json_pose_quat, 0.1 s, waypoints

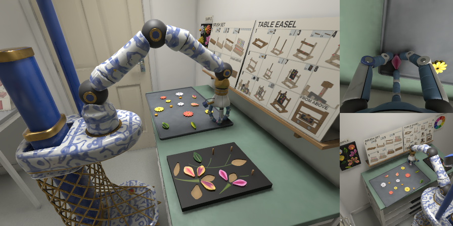R 612 -31 23, 0 0 -100, 24 97 0, 38, tips 0 -17 147, 15 9 146, -40 24 146. Base. Camera 260 -673 470, 14 86 -49, 98 -20 -6
{"arm": {"position": [0.612, -0.031, 0.023], "rotation": [0.001, -0.119, -0.993, 0.001], "gripper": 0.038, "thumb": [0.000, -0.017, 0.147], "index": [0.015, 0.009, 0.146], "middle": [-0.040, 0.024, 0.146]}, "base": [0.000, 0.000, 0.000]}

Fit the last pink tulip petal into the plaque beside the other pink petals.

{"arm": {"gripper": 0.033, "thumb": [0.000, -0.015, 0.147], "index": [0.015, 0.009, 0.147], "middle": [-0.037, 0.022, 0.146]}}
